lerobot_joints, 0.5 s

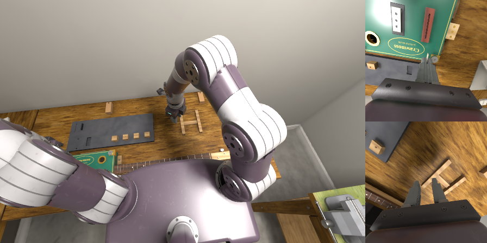R joints -25 23 34 96 0 28 152, 395 -30 108, 0 0 -100, 80 -60 0, 31. L joints 55 22 36 95 1 26 -55, 273 486 101, 1 0 -100, 0 100 0, 2. Torso joints 798. Base. Camera 6 -7 786, 47 -7 -88, -14 -99 0
{"right_j1.pos": -25.2, "right_j2.pos": 23.1, "right_j3.pos": 33.6, "right_j4.pos": 95.7, "right_j5.pos": 0.0, "right_j6.pos": 27.8, "right_j7.pos": 152.4, "right_grip.pos": 33, "left_j1.pos": 54.6, "left_j2.pos": 21.8, "left_j3.pos": 36.5, "left_j4.pos": 95.5, "left_j5.pos": 0.9, "left_j6.pos": 26.0, "left_j7.pos": -55.2, "left_grip.pos": 2, "t1.pos": 798.2, "forward.pos": 0.0, "left.pos": 0.0, "turn_left.pos": 0.0}

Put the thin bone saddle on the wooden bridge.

{"right_j1.pos": -25.2, "right_j2.pos": 23.2, "right_j3.pos": 33.5, "right_j4.pos": 95.6, "right_j5.pos": -0.1, "right_j6.pos": 27.8, "right_j7.pos": 152.4, "right_grip.pos": 33, "left_j1.pos": 64.4, "left_j2.pos": 15.7, "left_j3.pos": 40.4, "left_j4.pos": 104.1, "left_j5.pos": 0.3, "left_j6.pos": 20.3, "left_j7.pos": -64.4, "left_grip.pos": 0, "t1.pos": 798.2, "forward.pos": 0.1, "left.pos": 0.1, "turn_left.pos": 0.0}
